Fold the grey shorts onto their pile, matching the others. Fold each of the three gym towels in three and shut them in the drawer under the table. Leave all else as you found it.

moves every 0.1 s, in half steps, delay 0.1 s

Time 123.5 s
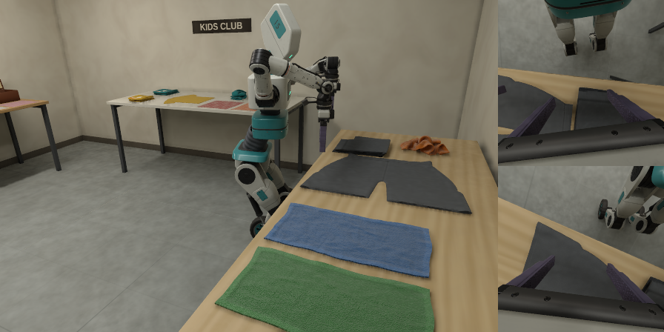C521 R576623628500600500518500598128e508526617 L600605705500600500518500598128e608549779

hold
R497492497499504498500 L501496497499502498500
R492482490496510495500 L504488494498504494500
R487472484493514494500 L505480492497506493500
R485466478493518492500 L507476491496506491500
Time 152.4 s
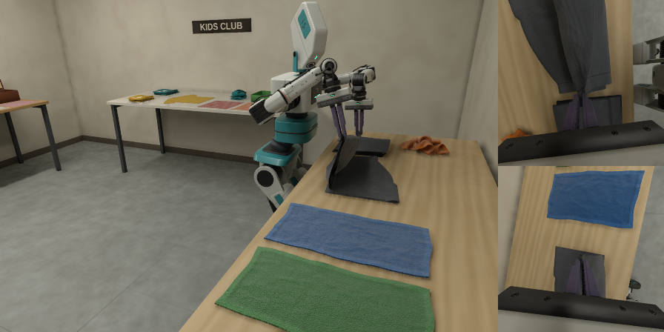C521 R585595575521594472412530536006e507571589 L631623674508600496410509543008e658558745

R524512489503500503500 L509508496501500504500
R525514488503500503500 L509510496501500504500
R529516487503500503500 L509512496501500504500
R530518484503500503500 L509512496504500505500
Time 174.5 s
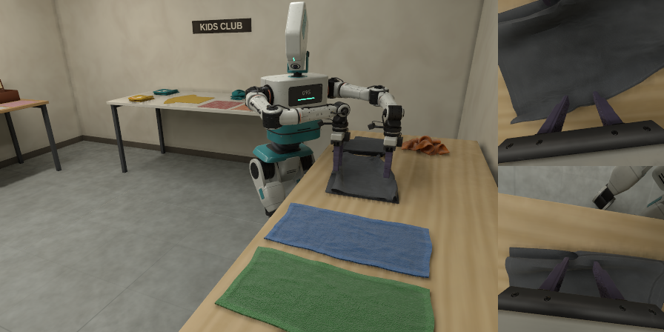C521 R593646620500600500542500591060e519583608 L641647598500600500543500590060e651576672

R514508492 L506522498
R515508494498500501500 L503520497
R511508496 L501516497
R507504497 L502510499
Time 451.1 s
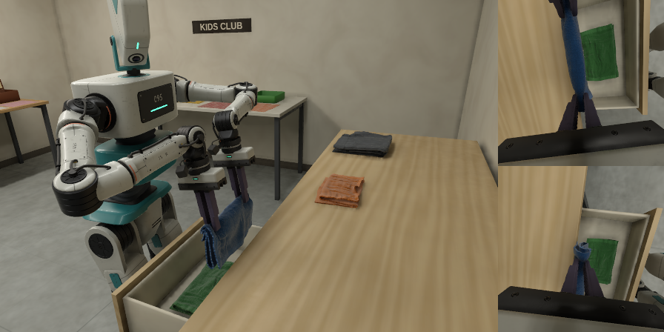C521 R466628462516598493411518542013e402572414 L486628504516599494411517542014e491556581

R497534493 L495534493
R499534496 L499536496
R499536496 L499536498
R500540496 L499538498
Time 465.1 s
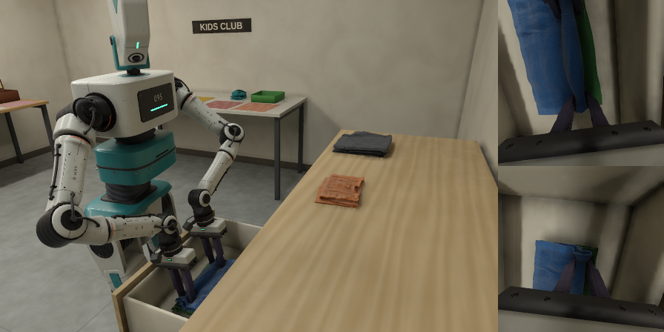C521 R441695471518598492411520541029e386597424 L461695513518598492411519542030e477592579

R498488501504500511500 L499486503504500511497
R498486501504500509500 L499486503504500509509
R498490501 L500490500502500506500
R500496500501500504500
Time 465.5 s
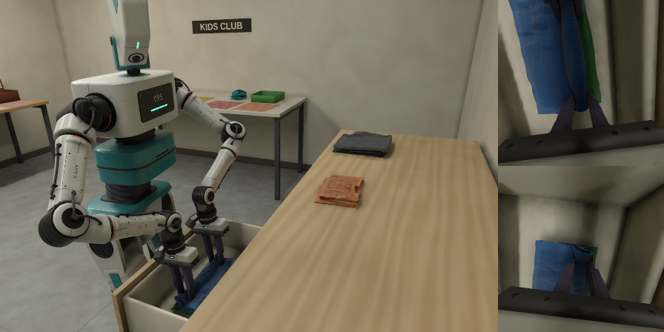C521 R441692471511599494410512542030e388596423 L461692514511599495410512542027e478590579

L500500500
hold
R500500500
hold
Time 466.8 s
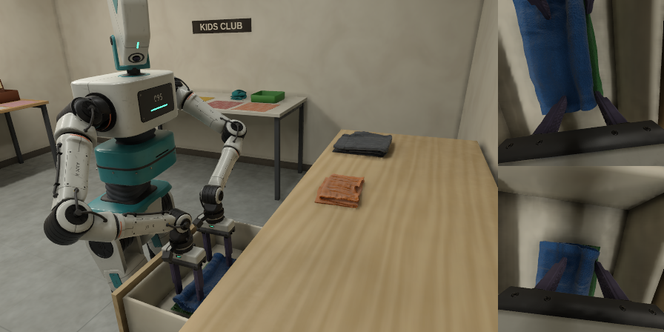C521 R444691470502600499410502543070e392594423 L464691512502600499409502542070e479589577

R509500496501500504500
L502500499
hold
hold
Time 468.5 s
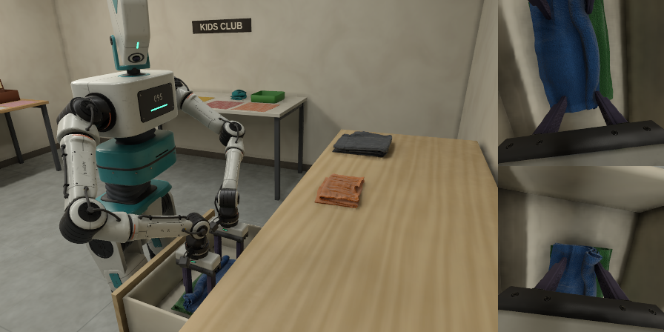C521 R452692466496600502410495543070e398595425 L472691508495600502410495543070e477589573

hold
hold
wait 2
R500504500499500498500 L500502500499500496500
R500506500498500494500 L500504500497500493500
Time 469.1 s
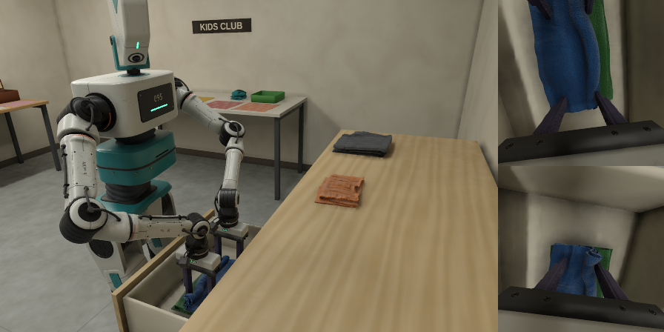C521 R452692466496600502410496543070e398595425 L472692508496600502410496543070e477589573

R500506500496500491500 L502506499496500491500
R500506500496500489500 L502506499496500489500
R500506500494500490500 L501508502496500489500
R500506500494500490500 L503508501494500490500
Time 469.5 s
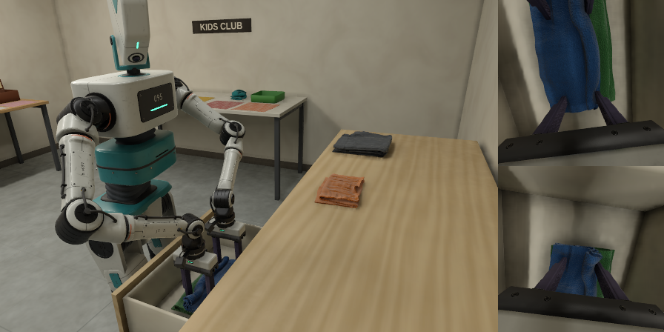C521 R452693466504600498410504543070e396595424 L472693508504600499410504543070e478589574

R499506498496500491500 L502508499495500491500
R501506497496500491500 L502508499496500491500
hold
R500502500
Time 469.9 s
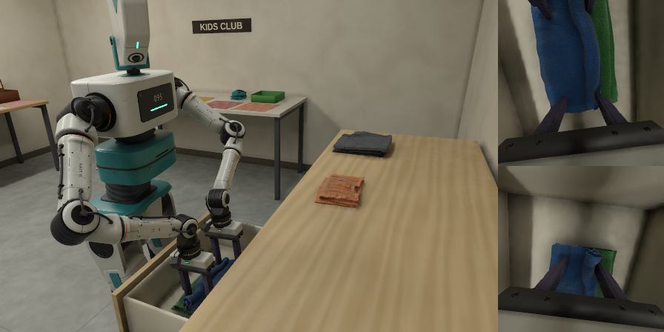C521 R452694466510599495410511543070e394596424 L472693508510599496410511542070e478589575

hold
hold
L501506502499500498500
hold
R502504499
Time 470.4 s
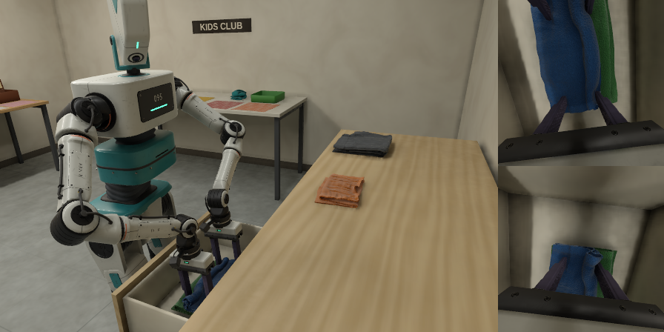C521 R452694466510599495410511543070e394596424 L472693508510599495410511543070e478589575

hold
R500504500
R500504500
hold
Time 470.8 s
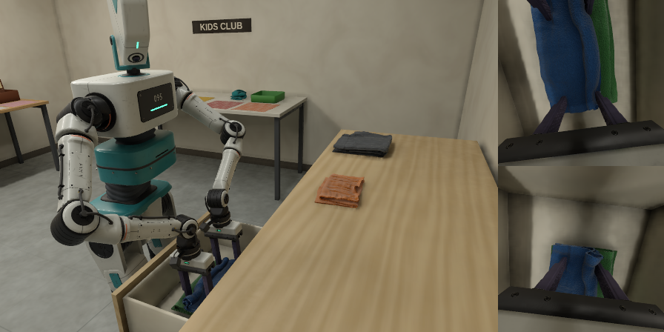C521 R452694466510599495410511543070e394596424 L472693508510599495410511543070e478589575

R500504500
hold
hold
R500504500
hold
hold
hold
R500504500
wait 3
R500504500501500502500 L503508501501500502500
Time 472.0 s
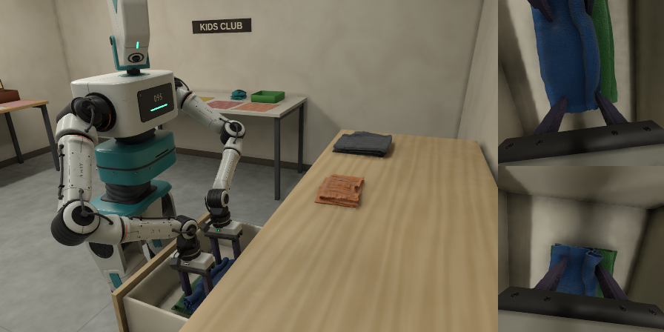C521 R452695466510599495410511543070e394596425 L472693508510599495410511543070e478589575

R500504500501500504500 L503508501503500507500
R502504499502500506500 L500508500505500509500
R502506499502500506500 L502508499505500507500
R500504500 L503508501502500506500
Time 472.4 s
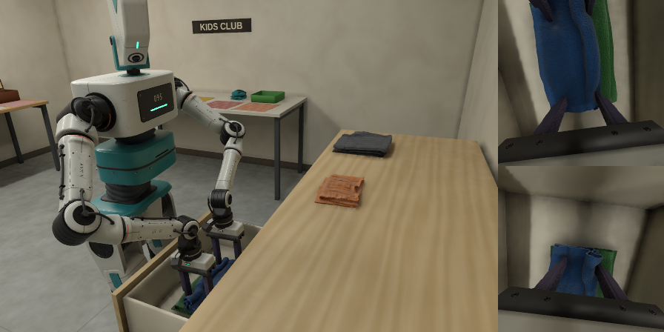C521 R452695466508600496410508543070e395596425 L472694508505600497410506543070e477589575

L501506502501500502500
hold
hold
R500504500501498502524 L500506500500500500524
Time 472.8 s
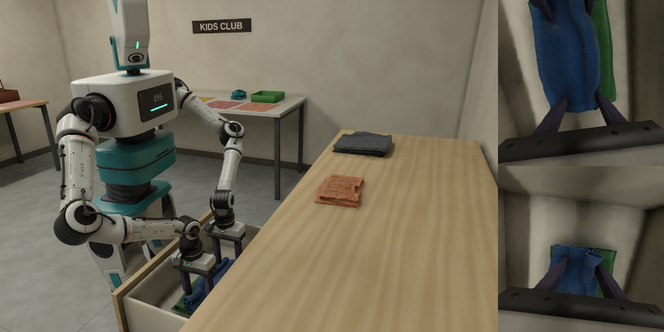C521 R452695466506600497410507543070e395596425 L472694508503600499410503543070e477590574

R494504502 L497506503
R491506504500500500500 L491506505
R485506506 L488506507
R487504505 L486506508
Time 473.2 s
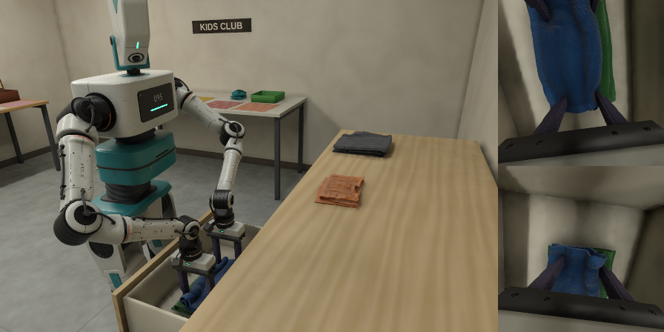C521 R451695467506600497410507543093e394596425 L471694509503600498410503543084e477590575

L493504503
L496504501
hold
hold
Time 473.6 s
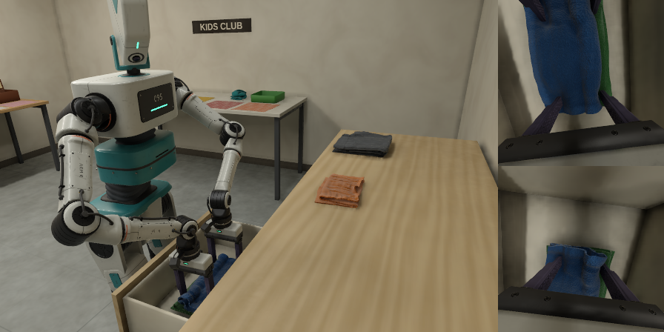C521 R450695467507600496410508543093e394596425 L470694509504600498410504543094e477590575

R494494502503500503500 L496494501
R494482502505500507500 L496482501501500504500
R496472501503500507500 L496474501502500506500
R499468503503500507500 L498472501504500505500
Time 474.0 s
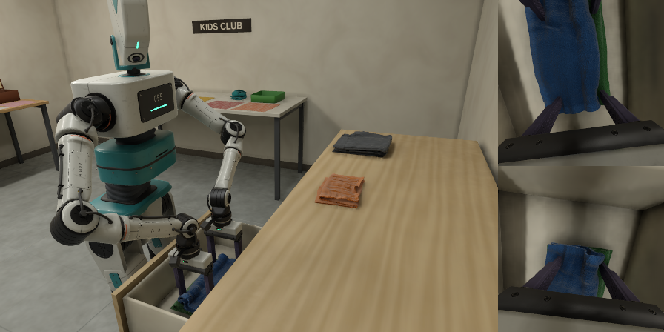C521 R449693467504600498410504543094e394596424 L469692509502600499410503543094e478589576

R499470503505498507500 L498472501
R498474501505498507500 L499476498501500502500
R498486501 L500488500501500502500
R500496500 L500496500
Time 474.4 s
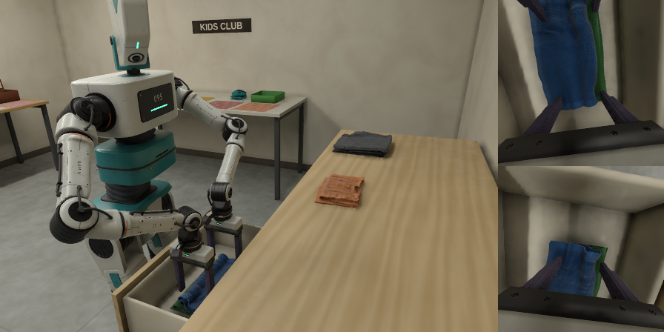C521 R449686468499600501409499542094e395593422 L469686510500600500410500543094e480586576

hold
hold
R503500501500500500494 L501500497501500502494
R505500502499502503500 L500500496
R505500502 L502500493501500504500
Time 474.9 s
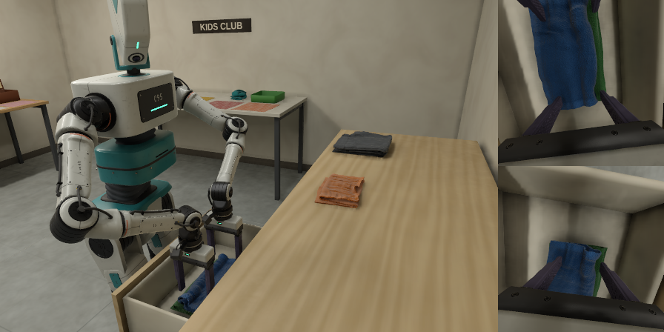C521 R449686468499600501409499542094e395593422 L469686509499600501410499543094e480586576

R505498502501500502500 L502500493
R505498502501500502494 L502500495501500504494
R505500502501500502494 L500500496
R503502501501500502494 L501500497501500502494
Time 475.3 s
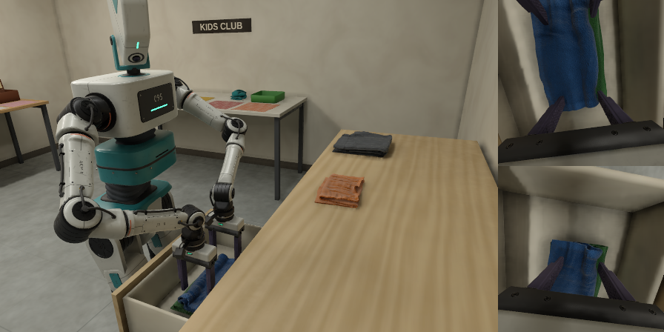C521 R450686468497600501410497543085e397593423 L469686508497600502410497543082e479586574

R500500500500500500494
R500500500500500500494 L500500500500500500494
R500500500500500500494
R500500500500500500494 L500500500499500498494
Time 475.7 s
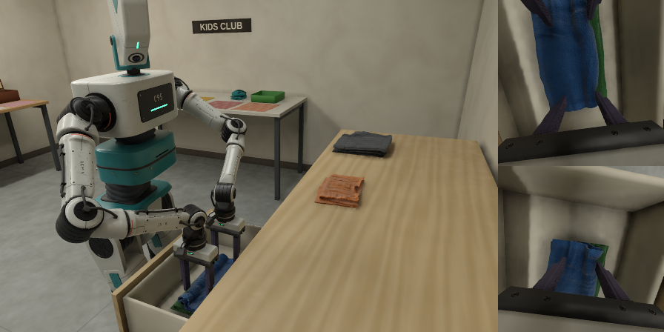C521 R451686468497600501410496543069e397593423 L469686508496600502410496543070e479586574

R500500500500500500494
R501502497500500500503 L502500499500500500506
R505502496501500502500 L507502497
R507502497 L509504496501498502500
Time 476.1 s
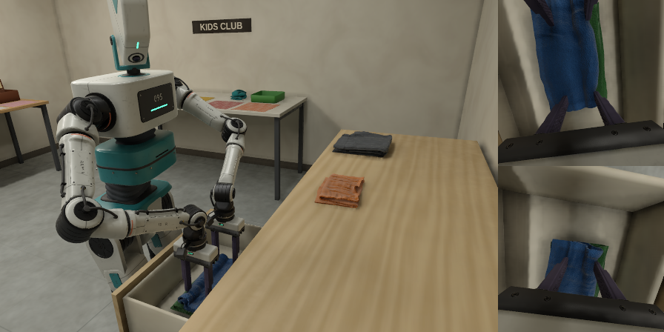C521 R451686468497600501410496543064e398593423 L470686508497600502410496543067e479586574

R509504496501500502500 L509504496
R507508497501500502500 L509506496
R507510497 L509510496
R507514497 L507514497
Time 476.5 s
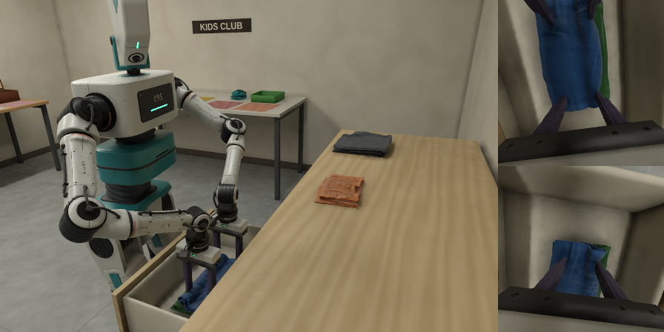C521 R453688467495600502410495543070e399594424 L472687507496600502409496542070e478587573

R507516495 L506516498
R505518496 L506518498
R504518499 L506518498
R504516499 L504516499
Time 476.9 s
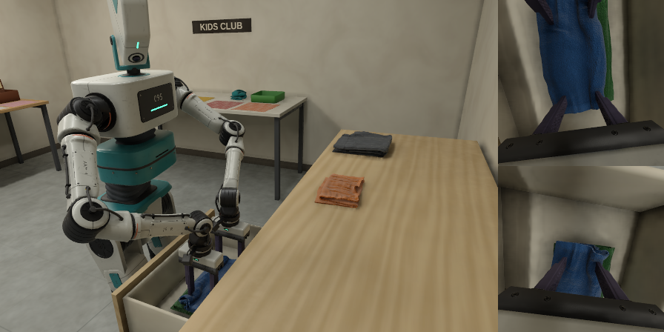C521 R454691466495600502410495543070e400595426 L473691506496600502409495542070e476589571

hold
hold
L500502500
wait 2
L502504499
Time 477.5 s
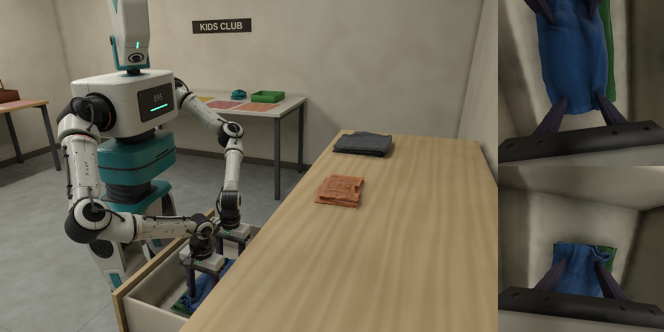C521 R454692466495600502410494543070e400596426 L473692506496600502409495542070e476589571

hold
R500504500 L500504500
hold
L501506502
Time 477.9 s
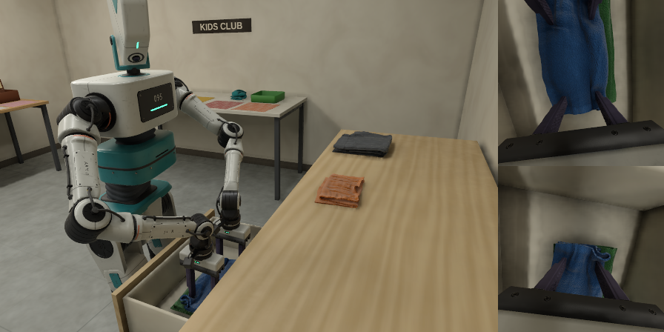C521 R454692467495600502410495543070e400596426 L474692506496600502409495542070e476589571

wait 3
R499504498
hold
L500506500
hold
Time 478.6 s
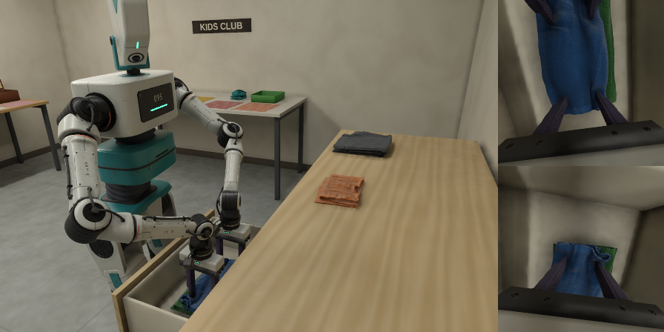C521 R454693466495600502410495543070e400596426 L474693506496600502409495542070e475590571

hold
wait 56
L501506502501502502500
R500504500501500504500 L501506502501502504500
R502506499502500506500 L501506502501500504500
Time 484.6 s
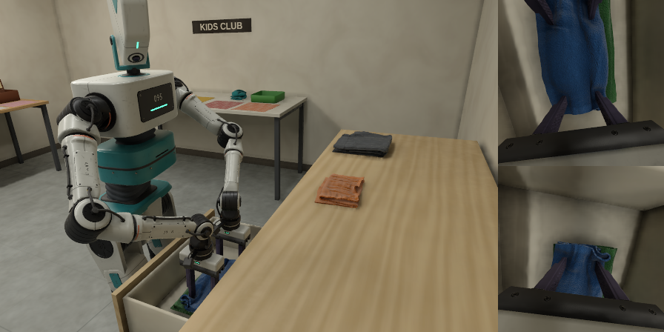C521 R454693466495600502410494543070e401596426 L474693506495600502410494542070e475590570

R501506497502500506500 L500508500501500504500
R499504498501500504500 L500508500501500504500
hold
hold
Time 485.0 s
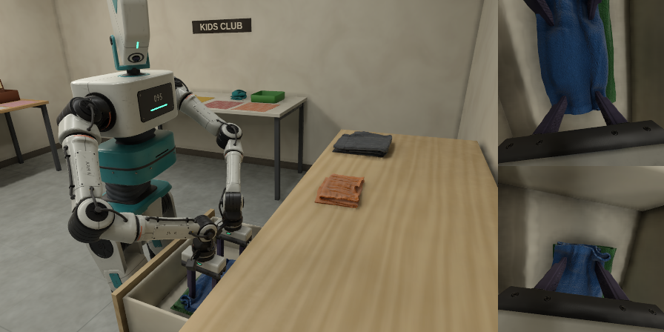C521 R454693466491600504410490543070e402596427 L474693506492600503410491542070e474590569

L501506502
R500504500500500500512 L501506502500500500512
R498504501 L497506503
R494504502 L495506504
R493504503 L493506505
R493504503 L495504504
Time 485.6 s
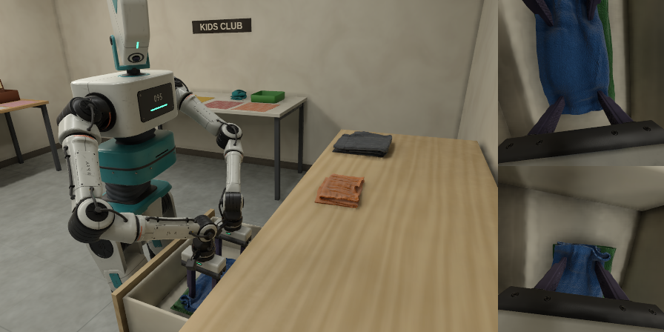C521 R454693467491600504410490543070e402596427 L473693506492600503410491542082e475590570

hold
L497506503
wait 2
R497502499500500500512 L497506503501500502512
R494504502 L495506504
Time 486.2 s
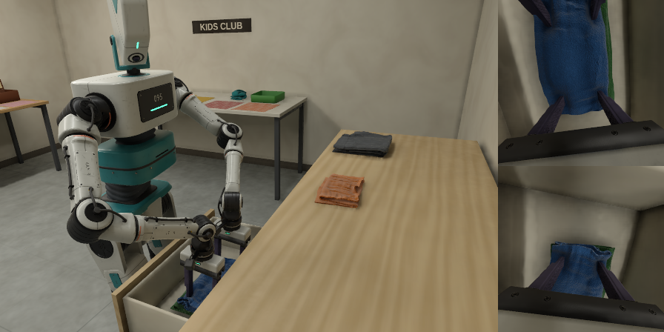C521 R453693467491600504410491543082e401596427 L473693506492600503410491542082e475590570

R491506504 L491506505
R491506504 L491506505
R492504501 L493506505
R496504500
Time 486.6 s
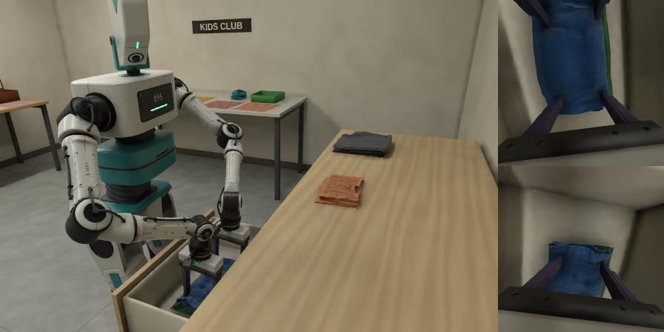C521 R452693468492600504410491543094e400596427 L471693507492600503410491542094e475590571

hold
hold
R496506500
R496508500497500499500 L497508503501500497500
R496508500496500495500 L497510503497500493500
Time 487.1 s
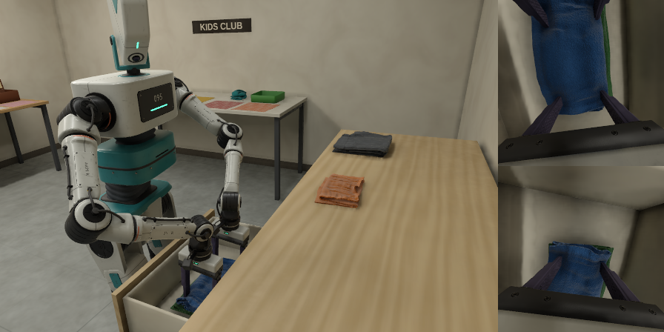C521 R452694468492600504410491543094e400596427 L471693507492600503410491542094e475590571

R496508500496500491500 L497510503496500491500
R496510500496500491500 L498510505496500491500
R496508500
L500508504
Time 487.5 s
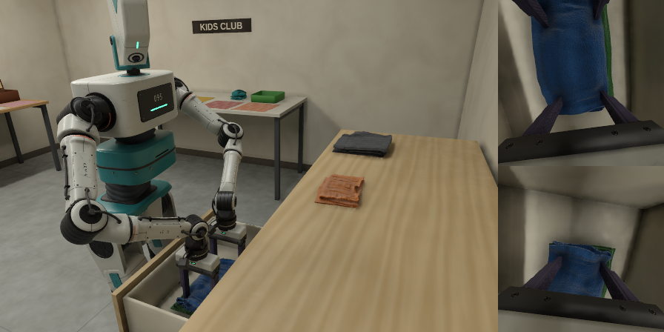C521 R452694468499600500410499543094e398597426 L471694507499600500409499542094e476590573

L501506502
hold
R497504499
hold
R496506500
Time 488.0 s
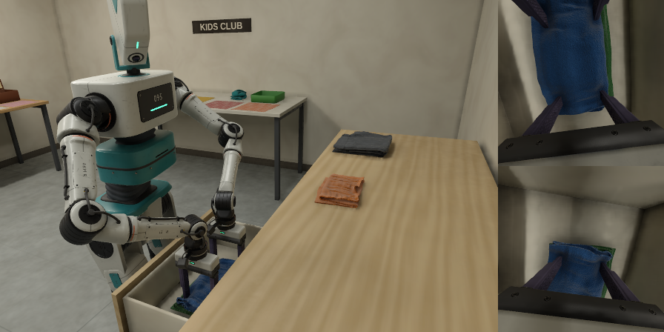C521 R452694468499600500410499543094e398597426 L471694507499600500409499542094e476590572

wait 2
R496506500500500500512 L500508504499500498512
R494506500 L498508505
R491506504 L494506507
R491506504 L494508507
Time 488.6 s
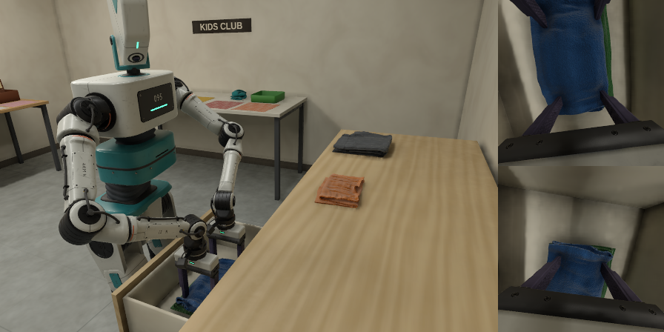C521 R451694468499600501410499543105e397597426 L471694507499600500409499542102e476590573

R492504501 L495506504
R492506501 L495506504
hold
L499508503
